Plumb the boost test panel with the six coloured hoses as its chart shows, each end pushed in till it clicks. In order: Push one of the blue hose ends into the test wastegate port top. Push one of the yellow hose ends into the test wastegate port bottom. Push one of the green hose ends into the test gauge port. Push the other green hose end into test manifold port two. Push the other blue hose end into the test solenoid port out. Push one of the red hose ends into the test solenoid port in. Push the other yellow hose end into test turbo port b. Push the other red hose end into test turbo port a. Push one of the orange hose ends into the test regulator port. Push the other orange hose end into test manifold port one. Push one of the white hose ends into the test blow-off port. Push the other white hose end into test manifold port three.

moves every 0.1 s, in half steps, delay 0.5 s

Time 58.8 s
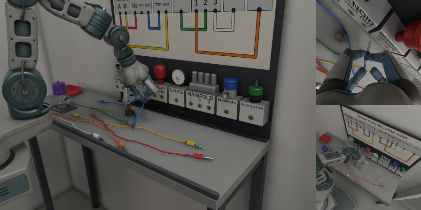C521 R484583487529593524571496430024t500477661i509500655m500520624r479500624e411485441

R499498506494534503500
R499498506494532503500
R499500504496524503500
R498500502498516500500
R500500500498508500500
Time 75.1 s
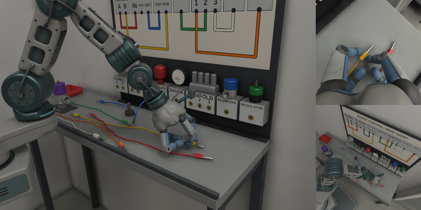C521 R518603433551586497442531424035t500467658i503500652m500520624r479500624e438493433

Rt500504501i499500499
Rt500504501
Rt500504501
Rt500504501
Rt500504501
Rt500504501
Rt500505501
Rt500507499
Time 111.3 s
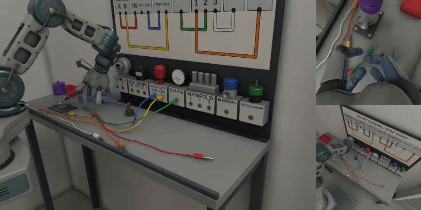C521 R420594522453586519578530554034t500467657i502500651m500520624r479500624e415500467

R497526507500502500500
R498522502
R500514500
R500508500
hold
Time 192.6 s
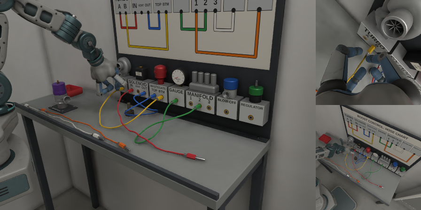C521 R451581520529584546578507438036t500466658i503500654m500520624r479500624e386487452

R546496408505532505500
R549498410505532505500
R551500412505530505500
R551502412503530506500
R551502413503532506500
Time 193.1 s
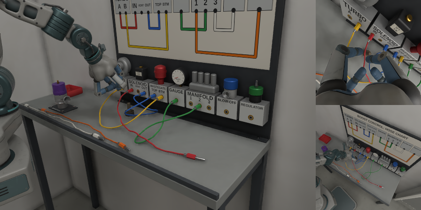C521 R458575498535583543564512424035t500467658i502500652m500520624r479500624e379485444

R553504413505532505500
R553506413505532505500
R555508413505532505500
R554510415505532503500
R556512415505532503500
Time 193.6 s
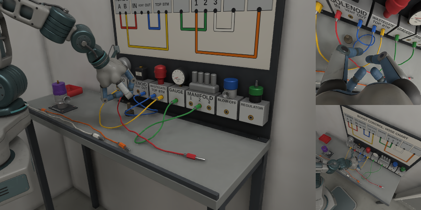C521 R471575474543583536539518410034t500468658i502500652m500520624r479500624e382484442

R554516415505532505500
R554518417505532505500
R556520419505530503500
R556522419505530503500e560514473
R553530419505532505500e562518471
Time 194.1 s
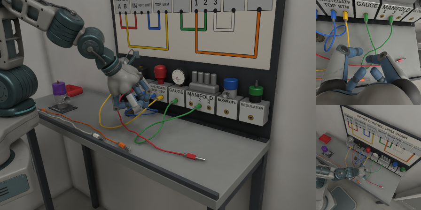C521 R486577450548584526511524404034t500468658i502500652m500520624r479500624e393485440

R550536426505532505500e562520473
R540542442505530503500e553520476
R529544458502528502500
R516536477502518502500
R506524491500508500500
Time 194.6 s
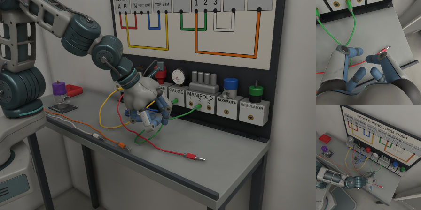C521 R501582428550585516482529406034t500468658i502500652m500520624r479500624e410487433

R502512498
hold
R498500502500500500500
hold
hold
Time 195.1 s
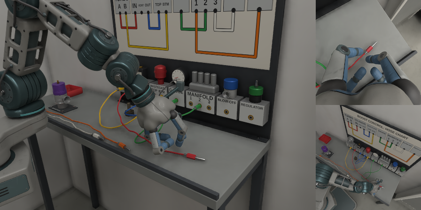C521 R509593416550586508460531414034t500468658i502500652m500520624r479500624e423492427

R508502499
R517508495
R525516491
R529522491
R523528494
R517530495500502500500
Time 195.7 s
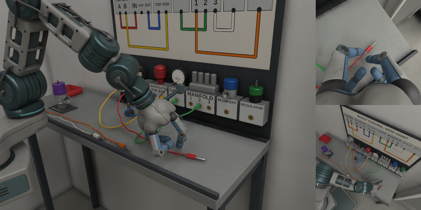C521 R510594416550586508460531414034t500468658i502500652m500520624r479500624e424492427

R508526497
R504520499
R500514500
R500510500
hold
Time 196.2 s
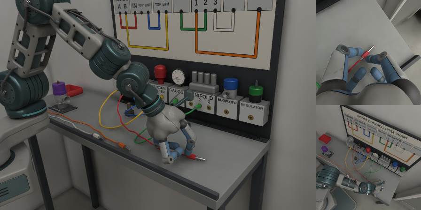C521 R516599414550586508460531414034t500468658i502500652m500520624r479500624e431495424

Ri500500499
hold
hold
Rt500504501
Ri499500501
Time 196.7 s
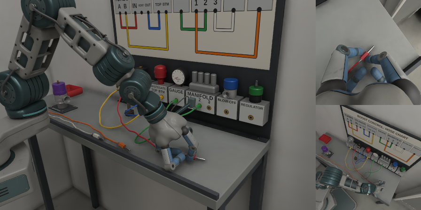C521 R517603414550586507459531414034t500468658i502500652m500520624r479500624e434497423

Rt500504501i498500500
Rt500504501i497500500
Rt500504501
Rt500504501
Rt500504501
Rt500504501i499500499
Rt500505500i500500499
Rt500508499i502500500
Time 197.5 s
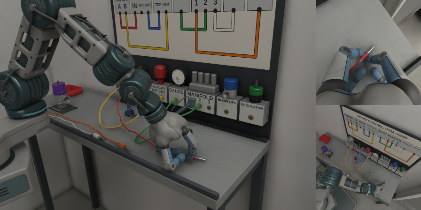C521 R517603414550586507459531414030t500472659i501500652m500520624r479500624e434497423

Rt500511496i503500500
Rt500513495
Rt500513495i503500501
Rt500513495
Ri500500501
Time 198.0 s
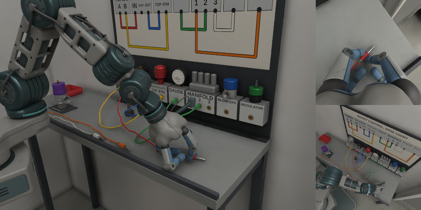C521 R517603414551586507459531414028t500473662i501500652m500520624r479500624e434497423

R498500498
R498494498
R496482503
R496468509
R491456516500498500500
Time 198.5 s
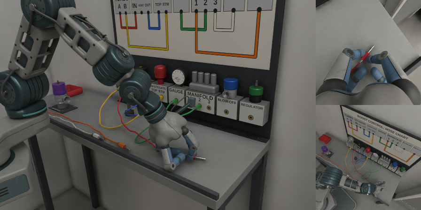C521 R517603414551586507459532414027t500475662i502500651m500520624r479500624e434497423

R486448523500496500500
R477438533498490500500
R473430543496484501500
R469426552494480501500
R464426559494478501500
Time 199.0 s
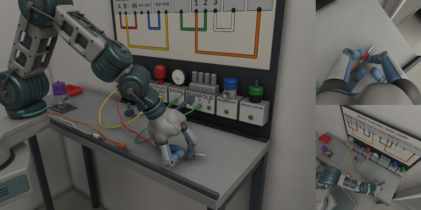C521 R516599415550586507459531414027t500475662i503500652m500520624r479500624e432496424

R458428562496476501500
R457430565496476501500
R457434567496478503500
R456436571496478503500
R452440572496478501500
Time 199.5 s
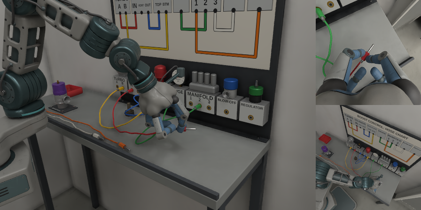C521 R510582424549586510468529410027t500475662i503500652m500520624r479500624e418489431

R450442572494478501500
R448446574494478501500
R448450574496478501500
R446456575496476501500
R443462577496476501500
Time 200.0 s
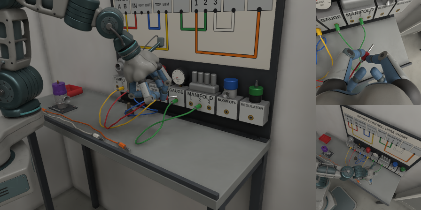C521 R498564442546587516488525404027t500475662i503500652m500520624r479500624e400485438

R439470580496478501500
R437478580496478501500
R435490579494478501500
R435502577494478501500e470498501
R435514577496478503500e472498503
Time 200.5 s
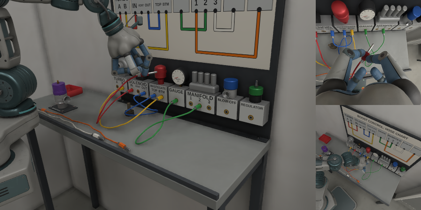C521 R484550462542588521508520402027t500475662i503500652m500520624r479500624e386485441

R434524573496478501500
R437538570496478501500
R439546568496478501500
R441556566496478501500
R446564561496478501500
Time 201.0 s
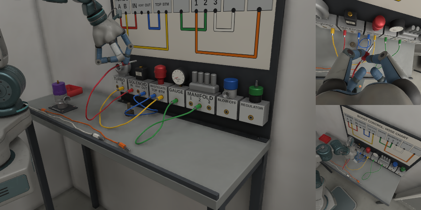C521 R467546483537589525528515405027t500475662i503500652m500520624r479500624e375485440

R454570559496478501500
R460574558496478501500
R471574556496478499500
R481572552496478499500
R496560543496478501500
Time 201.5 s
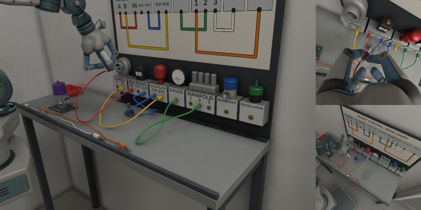C521 R450556502531591528546512412027t500475662i503500652m500520624r479500624e372484442

R506544535496480501500
R511528525498486500500
R509514515
R505506505
R502500502
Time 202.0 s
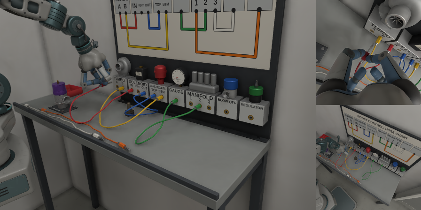C521 R440576517525592530563507423027t500475662i503500652m500520624r479500624e378486450

hold
hold
hold
hold
hold
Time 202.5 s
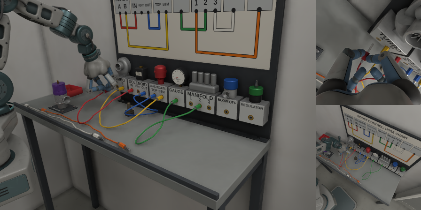C521 R441583523522593530571506430027t500475662i504500653m500520624r479500624e384488456

hold
hold
hold
hold
hold
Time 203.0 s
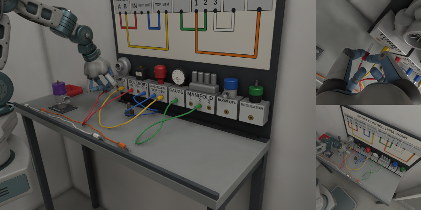C521 R441583523522593530571506429026t500475661i504500653m500520624r479500624e384488456

hold
R505500503500504500500
R508498509502510500500
R510498512502514500500
R511498514502514498500
